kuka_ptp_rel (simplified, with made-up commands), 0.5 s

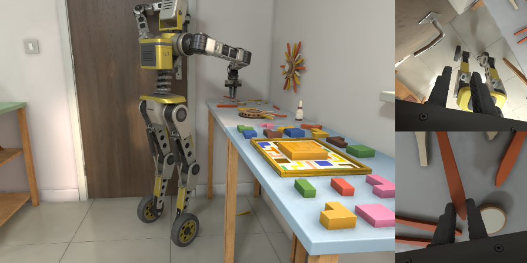R joints 76 22 -92 73 -101 79 -18, 513 -103 881, 0 0 -100, 94 -34 0, 17. L joints -13 139 50 103 -36 100 -134, 320 210 1300, 0 0 -100, 0 -100 0, 28. Torso joints 465. Base. Camera -1053 -1295 1145, 69 68 -26, 70 -71 0

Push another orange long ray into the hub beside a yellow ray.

R: PTP_REL {A1 -1.60, A2 22.55, A3 -0.91, A4 24.41, A5 -2.62, A6 -1.62, A7 6.14}
R: GRIP(14.7)
